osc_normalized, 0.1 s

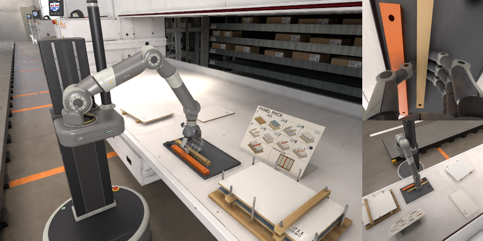R 110 594 581, 0 0 -100, -1 100 0, 23, tips 0 -25 176, 30 21 178, 0 21 178, -30 21 178. Base. Camera 1186 -156 1342, -78 49 -39, 54 84 -1

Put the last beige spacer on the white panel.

[0.000, 0.000, 0.000, 0.000, 0.000, 0.000, 0.93, 0.000, 0.031, -0.017, 0.000, -0.021, -0.008, 0.000, -0.017, -0.007, 0.000, -0.017, -0.007, 0.000, 0.000, 0.000]
